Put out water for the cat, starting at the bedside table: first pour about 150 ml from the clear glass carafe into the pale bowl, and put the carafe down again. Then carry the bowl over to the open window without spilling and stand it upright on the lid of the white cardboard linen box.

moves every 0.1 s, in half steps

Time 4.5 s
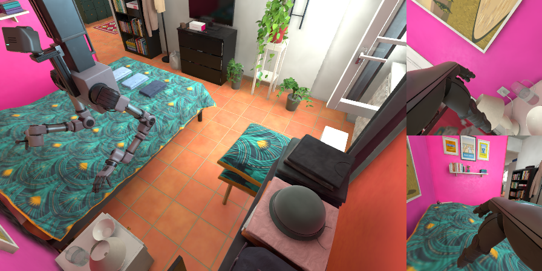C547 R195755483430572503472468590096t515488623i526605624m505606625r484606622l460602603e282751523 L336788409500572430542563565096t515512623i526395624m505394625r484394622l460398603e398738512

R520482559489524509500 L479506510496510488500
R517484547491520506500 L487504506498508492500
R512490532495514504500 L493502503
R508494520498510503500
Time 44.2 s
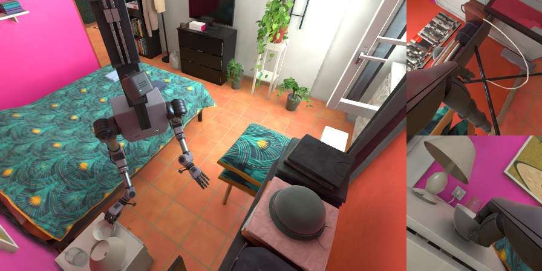C547 R331873387466573441464432437000t515537624i521552625m505551623r488556621l467573609e341787476 L492826436560571462473562574096t515512623i526395624m505394625r484394622l460398603e440776545

Rt507542475l500497500
Rm500492496r500494498l500497500
Rl500497500
hold
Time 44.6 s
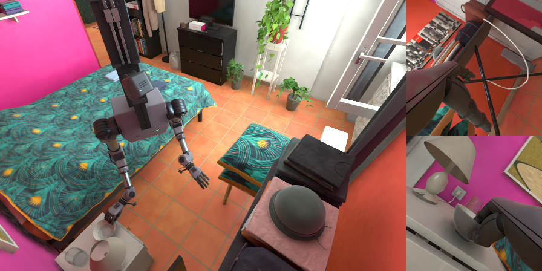C547 R331873386466573441464432436000t515537624i521552625m505551624r488556621l467572609e341787476 L492826436560571462473562574096t515512623i526395624m505394625r484394622l460398603e440776545

hold
hold
R500496500
hold
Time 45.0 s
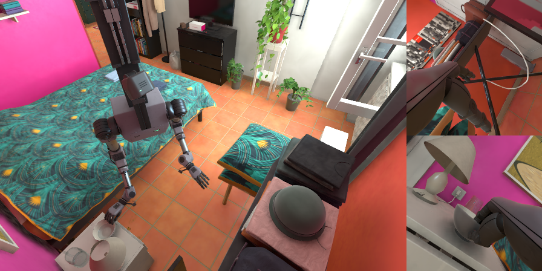C547 R331873387466573441464432436000t515537624i521552625m505551624r488555621l467572609e341787476 L492826436560571462473562574096t515512623i526395624m505394625r484394622l460398603e440776545

hold
hold
R498494499
R498492499
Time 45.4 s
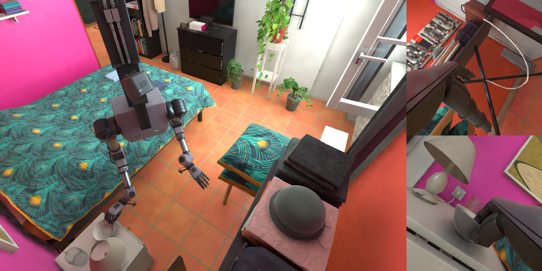C547 R331873387466573441463432436000t515537624i521552625m505551624r488555621l467572609e341787476 L492826436560571462473562574096t515512623i526395624m505394625r484394622l460398603e440776545

R500488500498500503500
R500482500l499497500
R500474500495500504500l499497500
R500464500495500504500l499497500
